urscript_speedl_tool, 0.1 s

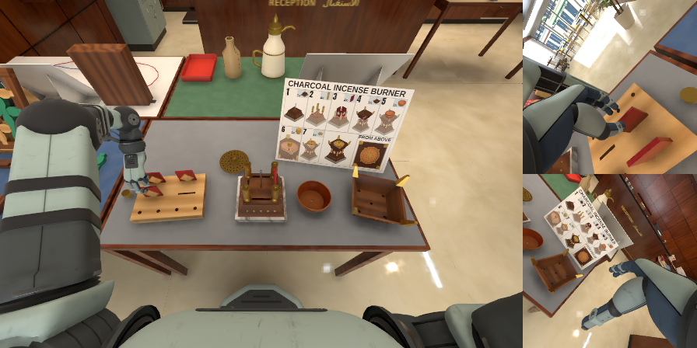R 472 238 178, 0 100 0, 0 0 100, 81, tips 13 -11 103, 20 89 104, 5 90 105, -9 34 55. L -369 548 338, 0 100 1, -9 -1 100, 22, tips 12 -22 104, 20 -56 106, 5 -57 106, -8 -34 55. Base. Head 0 55. Camera 656, 0 82 57, 100 0 0

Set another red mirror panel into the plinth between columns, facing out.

speedl(in_tool([0.000, 0.000, 0.000, 0.00, 0.00, 0.00]), a=5) # right
rq_move(0) # right
set_thumb([0.000, 0.000, 0.000]) # right
set_index([0.000, 0.000, 0.000]) # right
set_middle([0.000, 0.000, 0.000]) # right
set_ring([0.000, 0.000, 0.000]) # right
speedl(in_tool([0.000, 0.001, 0.085, 0.00, 0.00, 0.00]), a=5) # left
rq_move(189) # left
set_thumb([0.000, 0.000, 0.000]) # left
set_index([0.000, 0.011, 0.000]) # left
set_middle([0.000, 0.012, 0.000]) # left
set_ring([0.000, 0.000, 0.000]) # left
set_base([0.000, 0.000, 0.00])
set_head([0.00, 0.00])
